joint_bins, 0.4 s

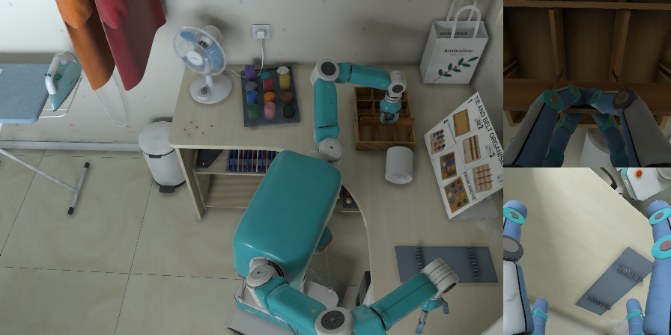R joints 125 51 -93 84 -56 92 134, 480 -144 294, 0 0 -100, -21 98 0, 126, tips 0 -73 123, 72 0 123, 0 72 123, -72 0 123. L joints 86 138 -102 104 -74 76 46, 185 674 113, -1 0 -100, 39 92 0, 4, tips 0 6 122, 6 0 123, 0 -12 122, -13 0 122. Torso joints 322. Base. Camera 317 -709 1621, -30 50 -81, 90 43 -7

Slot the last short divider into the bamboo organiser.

128 128 128 128 128 128 128 255 128 128 128 128 128 128 128 128 128 128 128 128 125 124 117 129 127 114 130 0 128 128 128 128 128 128 128 128 128 128 129 128 128 128 128 128
